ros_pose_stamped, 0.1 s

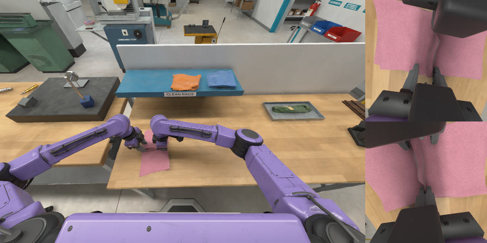R 421 104 15, -1 5 -100, 100 3 0, 4. L 426 214 23, 1 -25 -97, -100 -3 -1, 35. Base. Head 0 52. Camera 125 0 630, 62 0 -79, 0 -100 0
right_pose: {position: {x: 0.4214, y: 0.1039, z: 0.0151}, orientation: {x: -0.696, y: -0.718, z: -0.017, w: 0.020}}
right_gripper: {position: 0.0039}
left_pose: {position: {x: 0.4257, y: 0.2139, z: 0.0233}, orientation: {x: 0.712, y: -0.691, z: 0.092, w: 0.085}}
left_gripper: {position: 0.0351}
base: {forward: 0.0000, left: 0.0000, turn_left: 0.000}
head: {pan: 0.002, tilt: 0.907}

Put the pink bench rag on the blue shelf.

right_pose: {position: {x: 0.4217, y: 0.1034, z: 0.0130}, orientation: {x: -0.696, y: -0.718, z: -0.016, w: 0.020}}
right_gripper: {position: 0.0000}
left_pose: {position: {x: 0.4270, y: 0.2138, z: 0.0226}, orientation: {x: 0.712, y: -0.691, z: 0.089, w: 0.085}}
